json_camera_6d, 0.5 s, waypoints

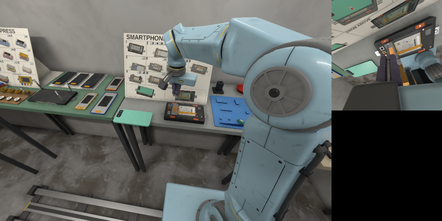R 41 -82 531, 1 69 72, 94 24 -24, 7. Base. Head 8 46. Camera 427, 0 -70 -72
{"arm": {"position": [0.041, -0.082, 0.531], "rotation": [0.341, -0.683, 0.646, 0.940, 0.238, -0.245], "gripper": 0.007}, "base": [0.000, 0.000, 0.000], "head": [0.141, 0.802]}

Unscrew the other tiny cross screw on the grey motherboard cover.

{"arm": {"position": [0.044, -0.083, 0.533], "rotation": [0.974, -0.174, 0.146, 0.226, 0.695, -0.682], "gripper": 0.000}, "base": [0.000, 0.000, 0.000], "head": [0.140, 0.802]}
